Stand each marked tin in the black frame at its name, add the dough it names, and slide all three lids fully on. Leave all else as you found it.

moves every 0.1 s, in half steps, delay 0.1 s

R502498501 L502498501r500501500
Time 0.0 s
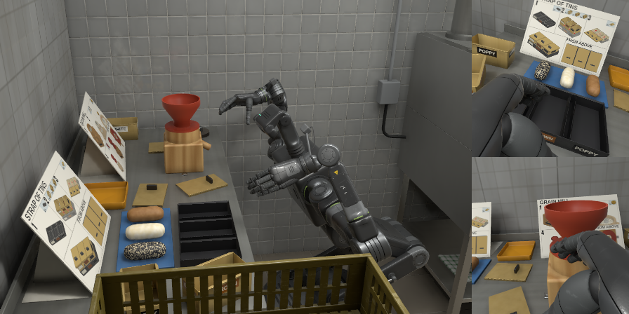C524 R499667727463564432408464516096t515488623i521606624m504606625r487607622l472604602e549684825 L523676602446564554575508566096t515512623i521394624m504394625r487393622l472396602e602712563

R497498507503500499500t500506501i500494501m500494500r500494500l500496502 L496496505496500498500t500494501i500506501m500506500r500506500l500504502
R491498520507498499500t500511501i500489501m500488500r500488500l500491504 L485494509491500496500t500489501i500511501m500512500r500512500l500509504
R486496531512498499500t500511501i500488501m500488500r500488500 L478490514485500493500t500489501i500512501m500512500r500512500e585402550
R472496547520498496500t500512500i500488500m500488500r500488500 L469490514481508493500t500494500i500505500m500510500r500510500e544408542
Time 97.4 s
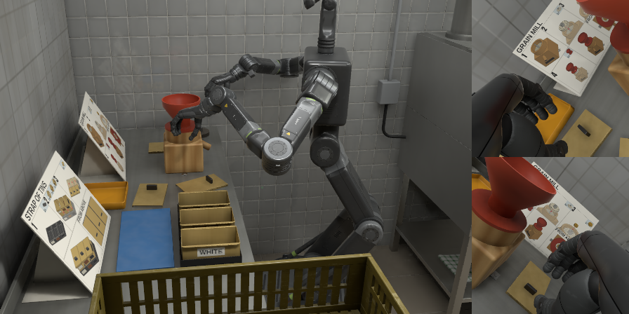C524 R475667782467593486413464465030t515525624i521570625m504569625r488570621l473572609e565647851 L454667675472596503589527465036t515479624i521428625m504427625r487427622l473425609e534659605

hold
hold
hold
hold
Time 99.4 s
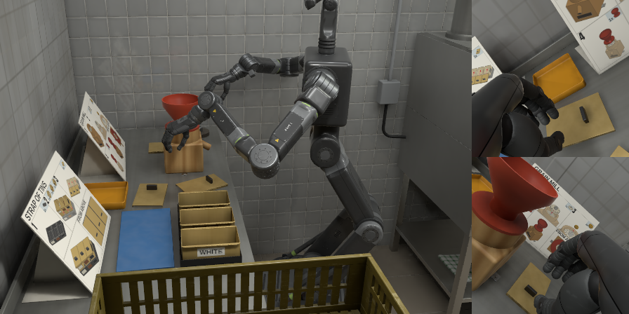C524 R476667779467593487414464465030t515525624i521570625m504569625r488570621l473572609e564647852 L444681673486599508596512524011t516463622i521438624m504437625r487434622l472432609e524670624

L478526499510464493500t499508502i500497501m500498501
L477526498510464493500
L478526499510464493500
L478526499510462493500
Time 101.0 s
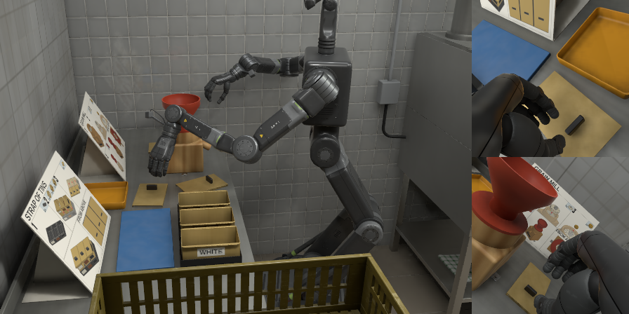C524 R476667779467593487414464465030t515525624i521570625m504569625r488570621l473572609e564647852 L425703674483596523528483594022t515472624i521435625m504435625r487434622l472432609e511673654

L483522499510464498500
L487518499510468498500
L492512498508476497500
L496506500
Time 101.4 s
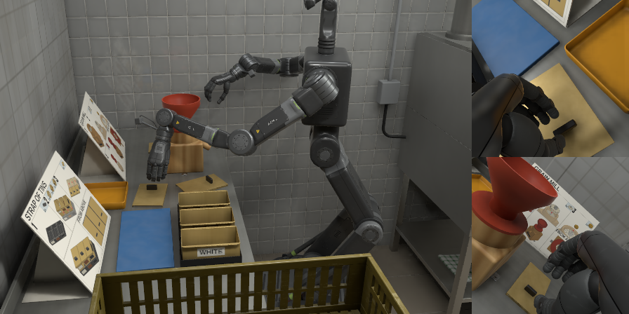C524 R476667780467593487414464465030t515525624i521570625m504569625r488570621l473572609e564647852 L421708674479595525505476597022t515472624i521435625m504435625r487434622l472432609e507669662

L499502497500496500500
hold
hold
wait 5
L502510496503500499500
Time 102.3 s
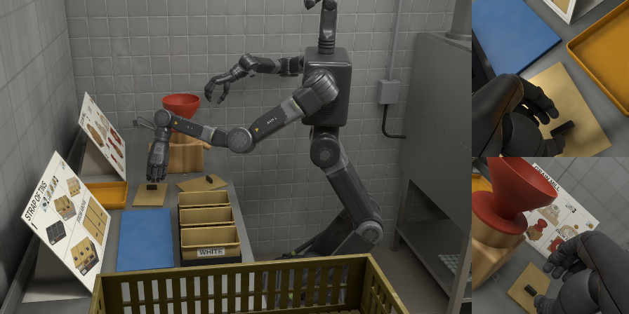C524 R476667780467593487414464465030t515525624i521570625m504569625r488570621l473572609e564647852 L421708674479595525501475597022t515472624i521435625m504435625r487434622l472432609e506668664

L503522497503498499500
L503538497
L503544497
L503540497
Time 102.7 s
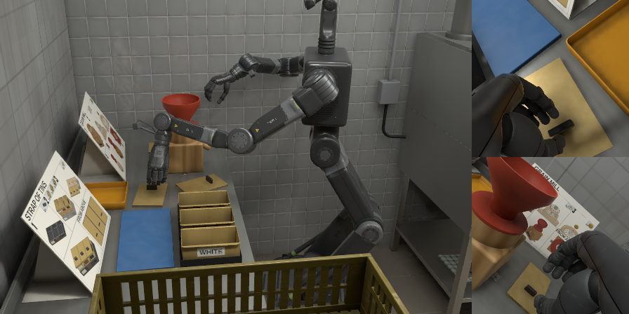C524 R476667780467593487414464465030t515525624i521570625m504569625r488570621l473572609e564647852 L421714673479594525500474597022t515472624i521435625m504435625r487434622l472432609e507669664

L503526497
L503512499
hold
hold
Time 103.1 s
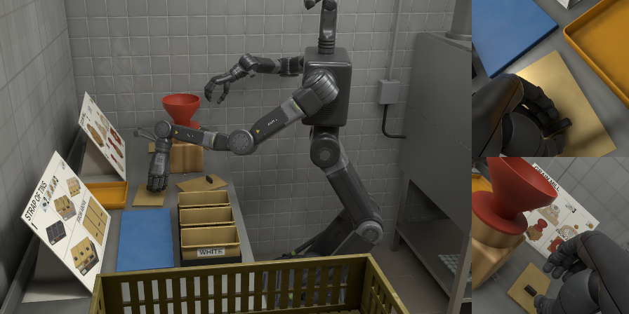C524 R476667780467593487414464465030t515525624i521570625m504569625r488570621l473572609e564647852 L421719673479594525500474597022t515472624i521435625m504435625r487434621l472432609e508670665

Rt500504500i500496500m500496500r500496500l500496500 Lt500496500i500505500m500505500r500505500l500505500
Ri500498500m500499500
Rt500502500m500499500r500499500l500498500 L501500498i500506500m500505500r500505500l500505500
Rt500502500i500499500m500499500r500499500l500499500 Lt500497500i500506500m500505500r500505500l500506500
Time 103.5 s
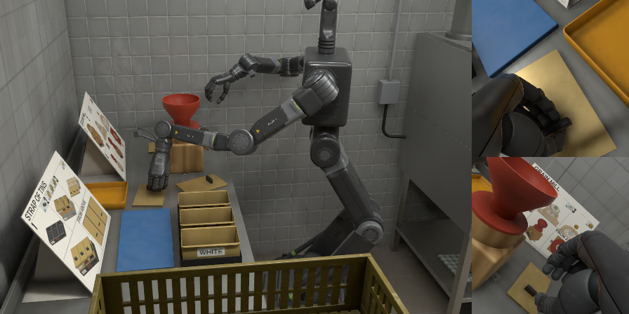C524 R476667780467593487414464465024t515528624i521567625m504567625r488566621l473568610e564647852 L421719673479594525500474597014t515468624i521439626m504440625r488439621l472436609e508670665

Rt501506498i500496499 Lt500497500i500506500m500505500r500505500l500506500
Rt500501500i500499500m500501500 Lt500497500i500506500m500505500r500505500l500506500
Rt500505499i500497500m500499500 Lt500499499i500502499m500501499r500506500l500506500
Rt499497501i500501500 Lt501493498i500503498m500501499
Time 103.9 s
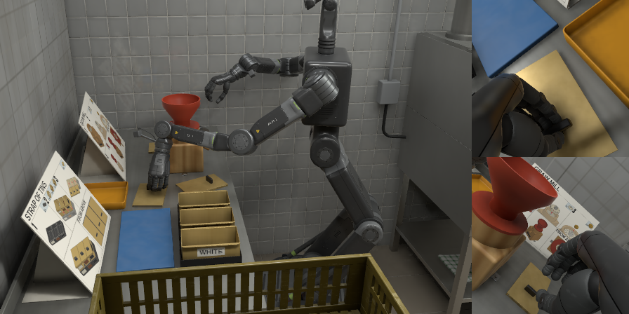C524 R476667779467593487414464465020t515531624i521565625m504567625r488566621l473568610e564647852 L421719673479594525500474597009t515468625i521444626m504444626r487445622l472444609e508670665

Rt500502500i500499500 Lt501487496i500505497m500502498
Rt500497501i500501500 Lt502485496i499507498
R494504499 Lm500504499r500501500
R482516501498504499500 Li499508497m500505498l500501500
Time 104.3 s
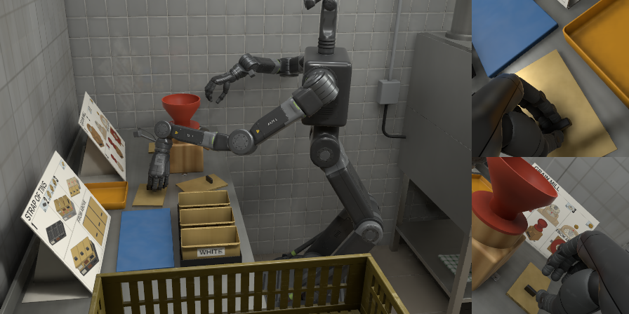C524 R476667780467593487414464465020t515530624i521565625m504566625r488566621l473568610e564647852 L421719674479594525500474597007t515465624i521444626m504443625r488448622l472447609e508670665

R462534500495506496500 L501488498i500509497r500501500
R442552502494508495500t500499500 L501468498t501487496
R427564501491510496500 L501444498
R421570503491510496500 L501428498e491484485
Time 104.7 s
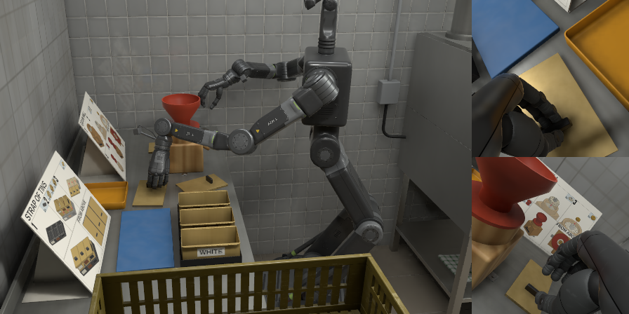C524 R466675780469594485411466470022t515529624i521565625m504566625r488566621l473568610e560652849 L421715673479594525500474597006t515465624i521444626m504443625r487449622l472448609e508670665

R421572505491510496500 L508424502501508503500
R418574506491510496500 L516426503499520502500
R418574506491512496500 L522440501499532502500
R418572506492512498500 L521458498499538502500
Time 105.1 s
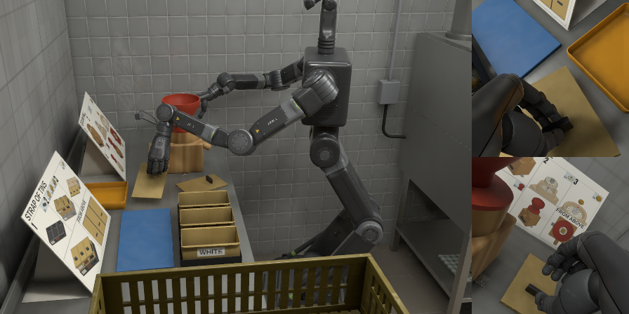C524 R447693782472594480407468480022t515528624i521565625m504566625r488566621l473568610e549662838 L423699674481594528513475596005t515463624i522443626m504443625r488449622l472448609e508669659

R421570505491512500500 L518474495500540500500
R427562506491510500500 L516478494502540501500
R443548504493508501500 L517482497502540501500
R463532505496506500500 L523486497502540501500
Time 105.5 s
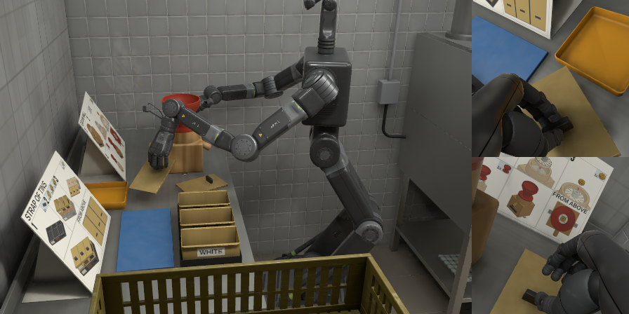C524 R433705783472593476406468488022t515528624i521565625m504566625r488566621l473568610e543666830 L426696674488594532536474590005t515463624i522443626m504443625r488449622l472448609e510671653

R481516502 L530490501502538501500t501490497i499511496
L539494502502538501500
L539498501500536500500e527512460
R502496501 L537502497500530500500
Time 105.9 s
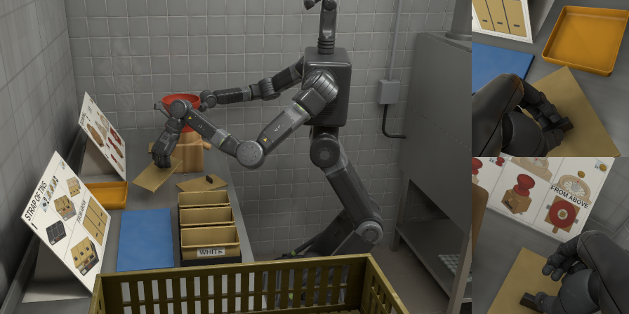C524 R429709783471593475406468490022t515528624i521565625m504566625r488566621l473568610e539667826 L433695674497594535559474576005t515464624i521444626m504443625r488449622l472448609e515674646

L526502497500518500500
hold
hold
hold
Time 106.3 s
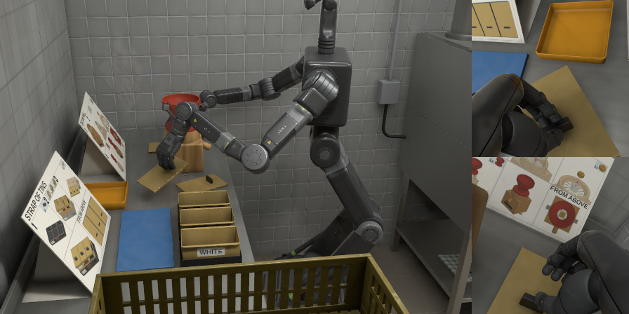C524 R429708783471593475406468490022t515528624i521565625m504566625r488566621l473568610e539667826 L437695674501594535567474569005t515464624i521444626m504443625r488449622l472448609e518676641

hold
hold
R505496498
hold
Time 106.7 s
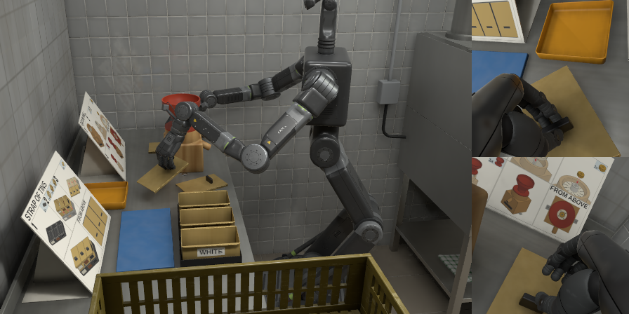C524 R429708783471593476406468490022t515528624i521565625m504566625r488566621l473568610e539667826 L437695674501594535567474569005t515464624i521444626m504443625r488449622l472448609e518676641

hold
hold
R501510503
R500522504
R503536503
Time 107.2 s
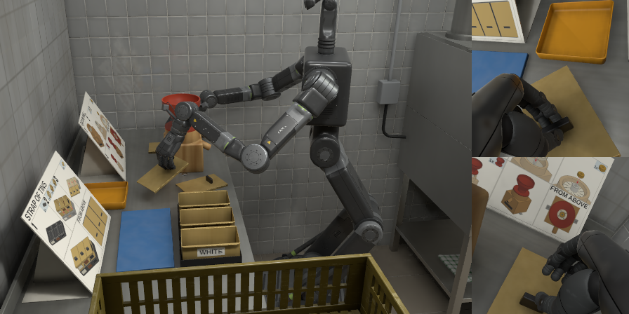C524 R429709783471593476406468490022t515528624i521565625m504566625r488566621l473568610e539667826 L437695674501594535567474569005t515464624i521444626m504443625r488449622l472448609e518676641

R502542505499500502500
R501538503
R502526501
R503512499
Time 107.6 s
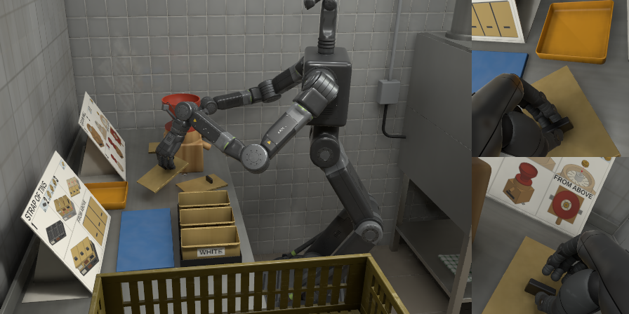C524 R429718784471592475406467490022t515528624i521565625m504566625r488566621l473568610e539670824 L437695674501594535567474569005t515464624i521444626m504443625r488449622l472448609e518676641

hold
hold
Rt500505500i500496500m500496500r500496500l500495500
hold
R503498499i500496500m500496500r500496500l500494500
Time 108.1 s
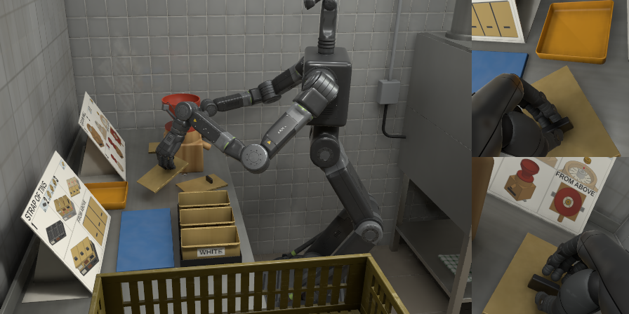C524 R429719784471592475406467490021t515529624i521565625m504565625r488565621l473567610e539670824 L437695674501594535567474569005t515464624i521444626m504443625r488449622l472448609e518676641

Rt500504500i500496500m500495500r500496500l500494500
Rt500504500i500496500r500496500l500494500
Rt500504500i500496500m500495500r500496500l500494500
Rt500502500i500499500m499500500r500496500l500494500
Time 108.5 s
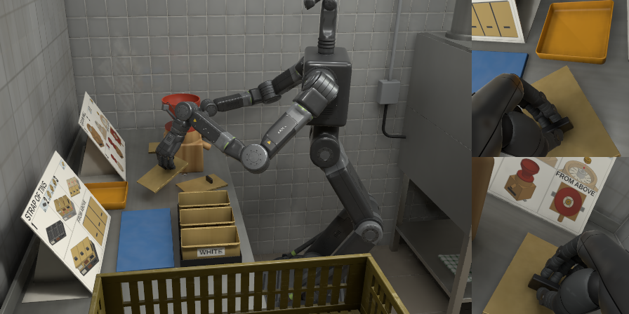C524 R429719784471592475406467490010t515535624i521560625m504559625r488560621l473559610e540670824 L437695674501594535567474569005t515464624i521444626m504443625r488449622l472448609e518676641

Rt500505498i500498499m500499499r500495500l500498500
Rt501510496i500495498m500498498 Lt500490497
Rt501514495i500493497m501496498r500498500
Rt501512496 L513494501500508500500
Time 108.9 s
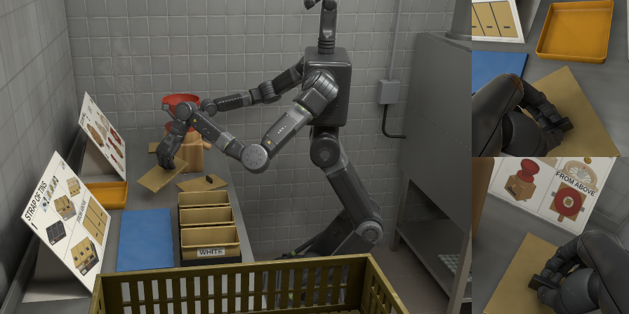C524 R429719784471592475406467490007t515536624i521559625m504559625r488554621l473555610e540670824 L437695674501594535567474569005t515464624i521444626m504443625r488449622l472448609e518676641

Ri500493498 L531490504499518502500
R503486499 L552488506499528502500
R503470499e497486512 L572484511499536502500
R515452500500502500500t501512496m500495498 L585482513499538502500
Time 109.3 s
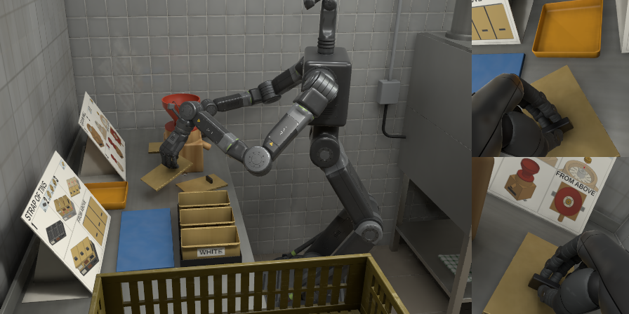C524 R429718784471592475406468490006t515537624i521559625m505559625r488554621l473555610e539669825 L444694675505594534577475559005t515464624i521444626m504443625r488449622l472448609e524678636

R536442503500508500500 L590480515499540502500
R562442509500512500500 L590480515499540502500
R583446512500516500500 L590480515497540501500
R593448512500518500500 L586480513497540501500
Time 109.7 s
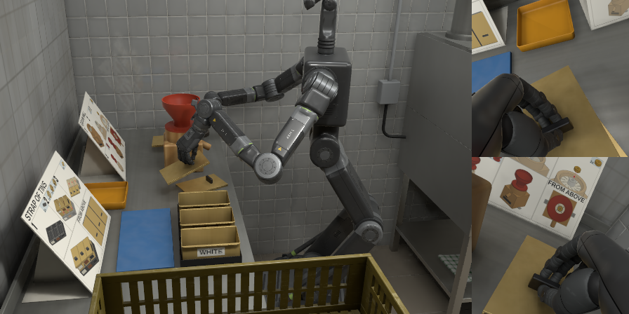C524 R436709784470592477406468494006t516537624i521559625m504559625r488554621l473555610e545669830 L460691677511594531589477539005t515464624i521444626m504443625r488449622l472448609e530680630

R594450511500518500500 L580482513499540502500
R596452511501516498500 L574484512500542500500e530492463
R597454510501512498500 L571484513500540500500e525476450
R594458511501512498500i499492497r500499500 L564486510500534500500e519470449
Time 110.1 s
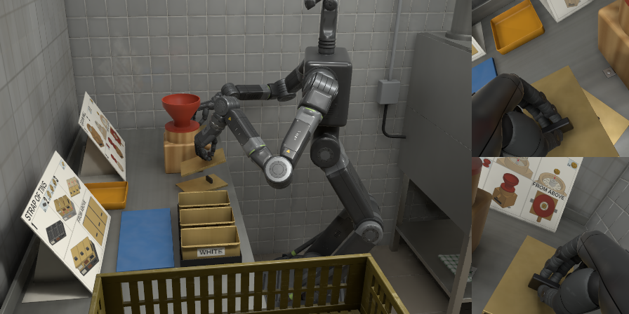C524 R455699787467592481406468506006t516537624i521559625m504558625r488554621l473555610e560671837 L477688680518595525597478513005t515464624i521444626m504443625r488449622l472448609e538680623

R588464510500514500500 L551488508502526501500e517480464
R574472508500514500500 L531492505502516501500
R551480504501510498500 L513494501
R530488503501508498500
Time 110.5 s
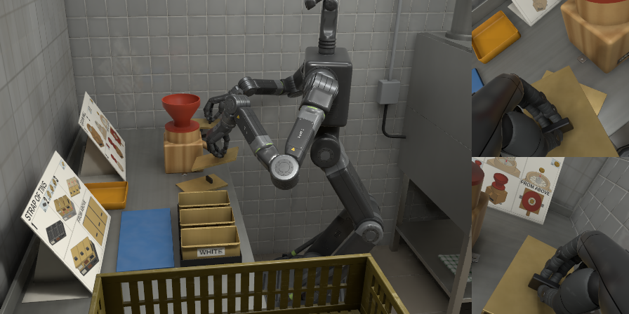C524 R472691789465592484407467515006t516537624i521559625m504558625r488553621l473555610e572668844 L488686681522595522598479494005t515464624i521444626m504443625r488449622l472448609e541676615

L498498499t501490497
hold
Li499511496
hold
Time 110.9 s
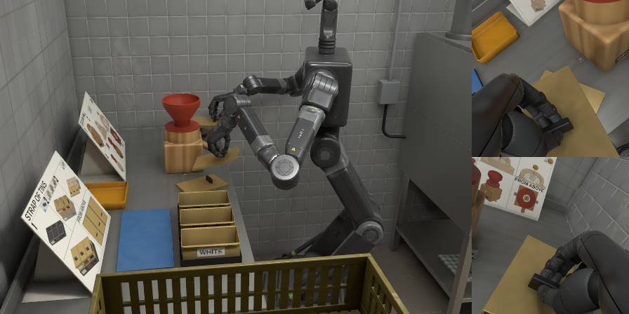C524 R476690790465593486407468519006t516537624i521559625m504558625r488553621l473555610e574668844 L488686681522595522598479493005t515464624i521444626m504443625r488449622l472448609e541676615

hold
hold
R500500500
hold
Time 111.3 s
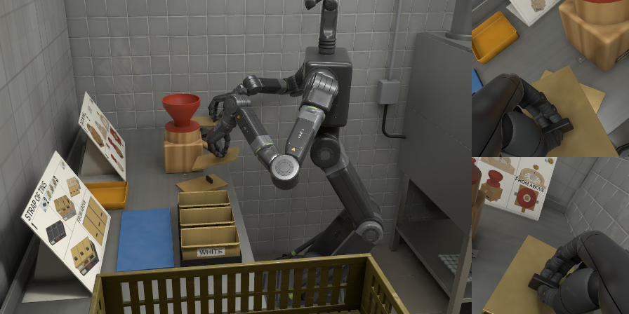C524 R476690790465593486407468518006t516537624i521559625m504558625r488553621l473555610e574668844 L488686681522595522598479493005t515464624i522444626m504443625r488449622l472448609e541676615

hold
hold
B499500500
B492503498
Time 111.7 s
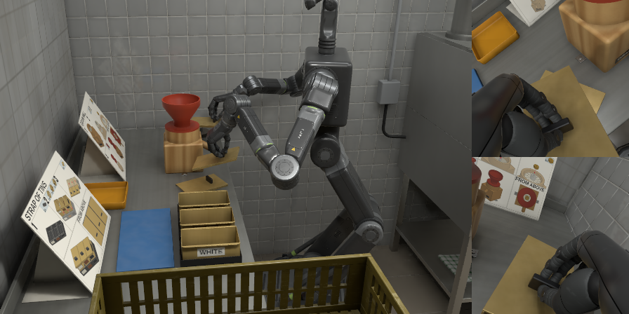C524 R476690790466593486407468518006t516537624i521559625m504558625r488553621l473555610e574668844 L488686681522595522598479493005t515464624i522444626m504443625r488449622l472448609e541676615

B479508495
B464514492
B453517490
B448519489
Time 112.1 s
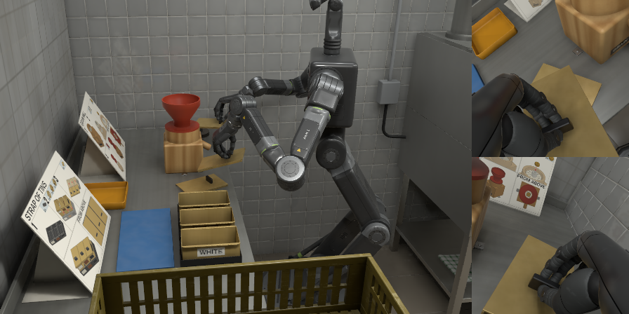C524 R486691787466593486407469520006t516537624i521559625m504558625r488553621l473555610e583667841 L496686679523595521597478492005t515464624i522444626m504443625r488449622l472448609e547676611

B450518489
B460515491
B472511494
B488505497
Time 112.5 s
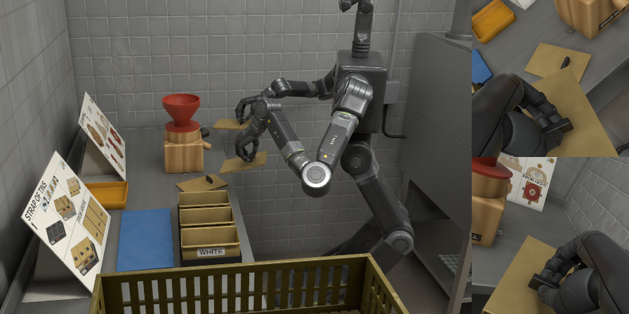C524 R508690779464593488408468522006t516537624i521559625m504558625r488553621l473555610e605668831 L515685670522595521597479489005t515464624i522444626m504443625r488449622l472448609e563676603

B491506500
B481513501
B467522501
B459527501
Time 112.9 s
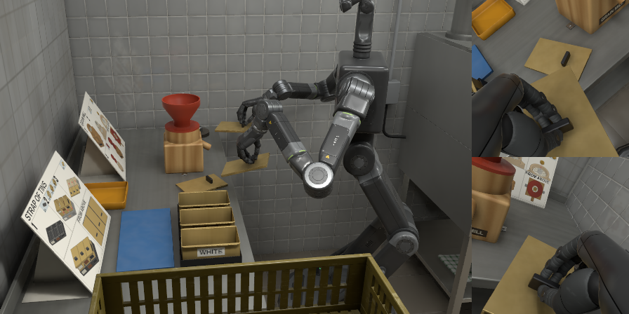C524 R510692777466593487408469523006t516537624i521559625m504558625r488553621l473555610e611668826 L517686668524595520597478489005t515464624i522444626m504443625r488449622l472448609e568676599

L518494484501500503500 B457529501
B462525501
B474517500
L486500511 B489508501
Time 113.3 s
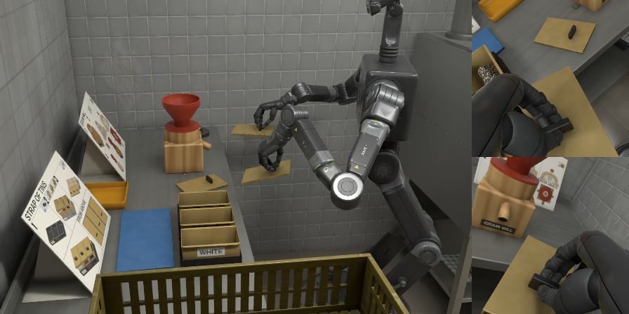C524 R529689760464593488408467522006t516537624i521559625m504558625r488553621l473555610e626668813 L536686651522595521597480489005t515464624i522444626m504443625r488449622l472448609e583676585

B498508505
B499516513
B495529521
B490541529
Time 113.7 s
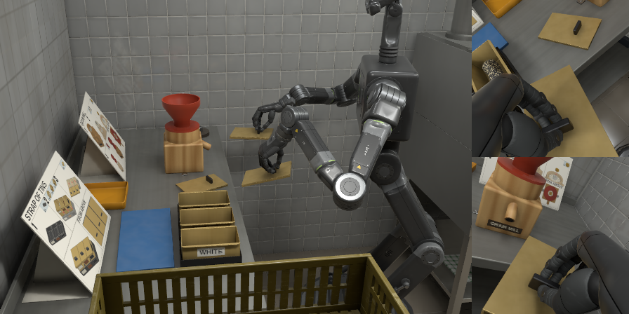C524 R525692756466593486407469521006t516537624i521559625m504558625r488553621l473555610e626668807 L535686647523595520597478492005t515464624i522444626m504443625r488449622l472448609e587676579

Lt502490497 B487550535
B486557540
B486560543
B485561544
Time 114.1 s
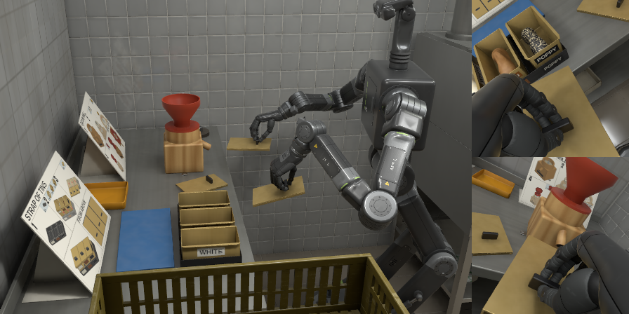C524 R522690719467593483406468510006t516537624i521559625m504558625r488553621l473555610e616668786 L544686612520595523598479502005t515464624i522444626m504443625r488449622l472448609e601675554

Rt501511497i500491497 B486558543
B487554539
B488549535
B491540529
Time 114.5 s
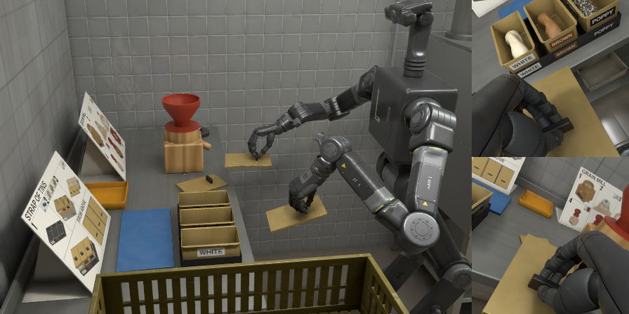C524 R521691682469593479405468499006t516537624i521558625m504558625r488553621l473555610e607668758 L555686578517595526597479513005t515464624i522444626m504443625r488449622l472448609e619676527

B494529521
B496517512
hold
hold
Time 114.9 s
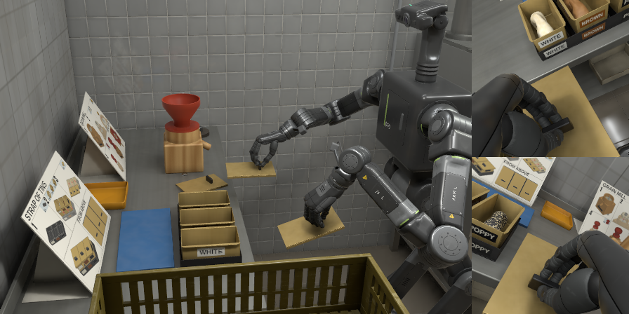C524 R523690664470593478405468494006t516537624i521558625m504558625r488553621l473555610e604667743 L562686562516595527596479518005t515464624i522444626m504443625r488449622l472448609e630676513

hold
hold
hold
hold
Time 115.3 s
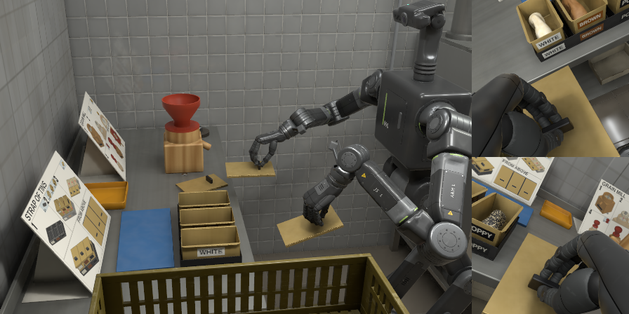C524 R522691666470593477405468494006t516537624i521558625m504558625r488553621l473555610e603668743 L562686564516595526596479518005t515464624i522444626m504443625r488449622l472448609e631676513

hold
hold
hold
L486502507498500508500
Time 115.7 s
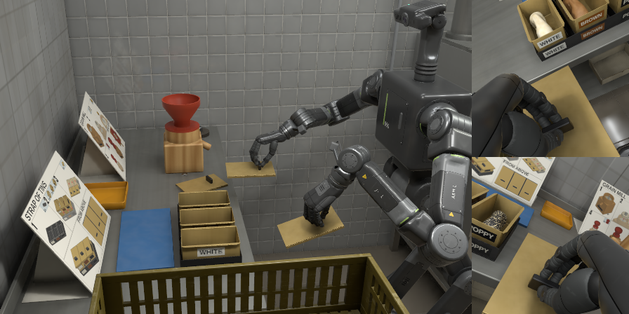C524 R523690665470593478405468494006t516537624i521558625m504558625r488553621l473555610e603668743 L562686564516595526596479518005t515464624i522444626m504443625r488449622l472448609e631676513

L470510513497500516500
L451518521494500523500
L437522526494498528500
L431522530494498532500
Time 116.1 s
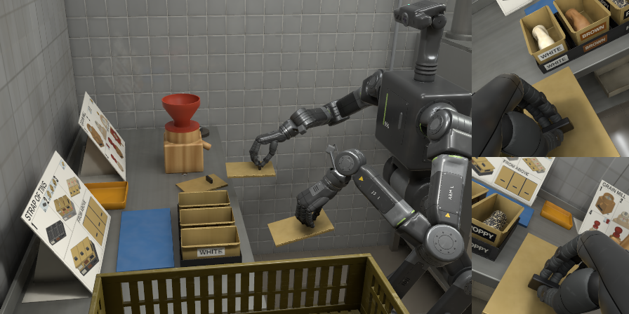C524 R523690665470593478405468494006t516537624i521558625m504558625r488553621l473555610e603668743 L554689566505597523598491519005t515464624i522444626m504443625r488449622l472448609e630678515

L436522528494498532500
L452516522495500526500
L467512514496500518500
L484506506
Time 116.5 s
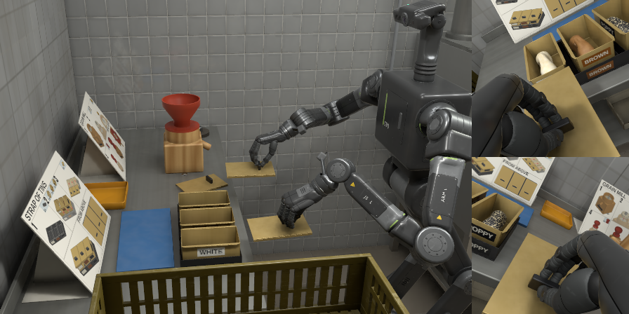C524 R522691665470593478405468494006t516537624i521558625m504558625r488553621l473555610e603668743 L541693572486597519598510519005t515464624i522444626m504443625r488449622l472448609e628683522

hold
hold
hold
L487502494498502499500
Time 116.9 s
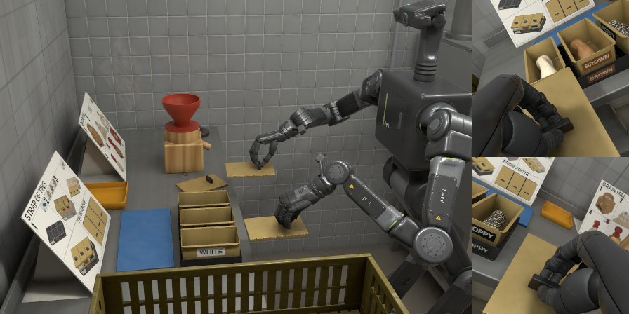C524 R523691665470593478405468494006t516537624i521558625m504558625r488553621l473555610e603668743 L540694572484597519597513520005t515464624i522444626m504443625r488449622l472448609e628684523

L472508489495506497500
L466510489
L467506491498504499500
L476506495
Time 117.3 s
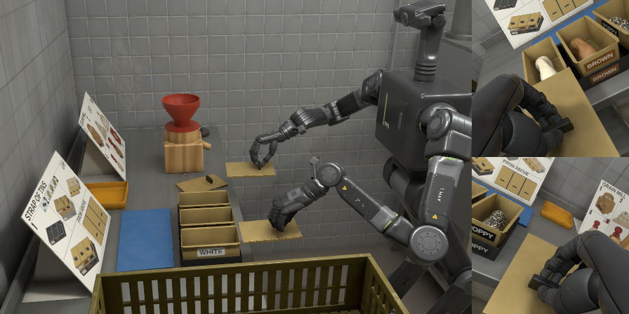C524 R522691665470593478405468494006t516537624i521558625m504558625r488553621l473555610e603668743 L534696570486597517598512517005t515464624i522444626m504443625r488449622l472448609e625683523

L482506496
L481508498
L473504496499500502500
L465502495498500504500
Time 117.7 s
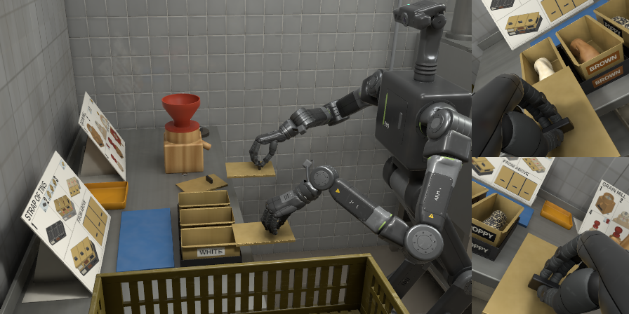C524 R523690665470593478405468494006t516537624i521558625m504558625r488553621l473555610e603668743 L529698570486598517598512516005t515464624i522444626m504443625r488449622l472448609e622683525

L459498494
L451498493
L442496491
L436496490
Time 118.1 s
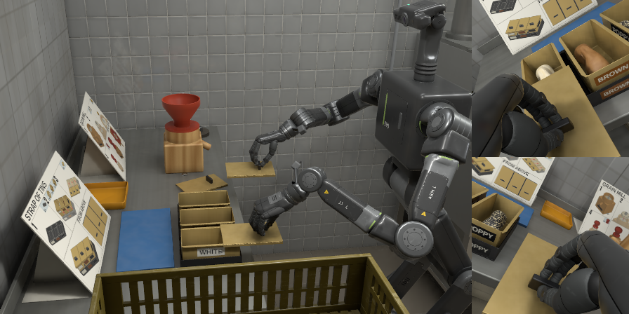C524 R522691665470593478405468494006t516537624i521558625m504558625r488553621l473555610e603668743 L520698568485597516598513516005t515464624i522444626m504443625r488449622l472448609e617682527

L435496492501500503500
L435496492
Rt501512496m500497499 L436498490
L438498491
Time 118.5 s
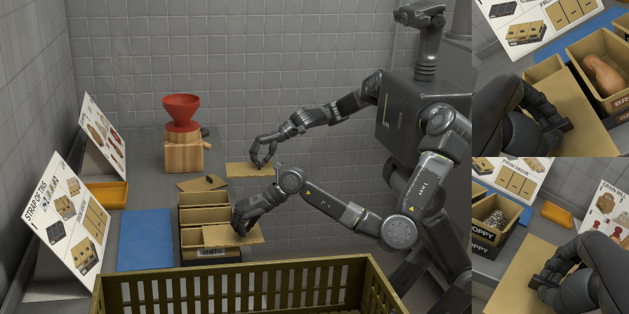C524 R522691665470593478405468494006t516537624i521558625m504558625r488553621l473555610e603668743 L506698567484597517598513516005t515464624i522444626m504444625r488449622l472448609e608679531

L438498491
L446498493
L456498495
L467496496
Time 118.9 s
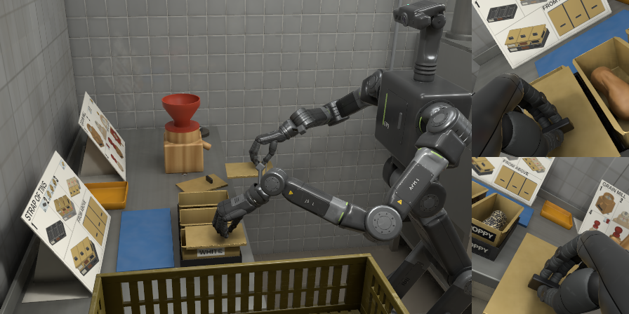C524 R522691665470593478405468494006t515537624i521558625m504558625r488553621l473555610e603668743 L493698565484597517598513515005t515465624i522445626m504444625r488449622l472448609e597674537

L478496496
L488496497
L495498497t501488496i499508496m501502499
hold
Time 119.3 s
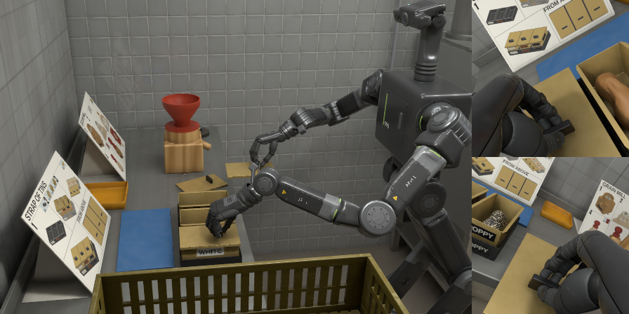C524 R523690665470593477405468494006t515537624i521558625m504558625r488553621l473555610e603668743 L490698565484597517598513515006t515467625i521447625m504446624r488449622l472448609e595673538

hold
R503498479 Lt501489497i499504498m500500501
R509500458 Lt500496499i500501500m499500500
R514502427499498502500 Lt501500500i500499500m500499500r500499500l500499500
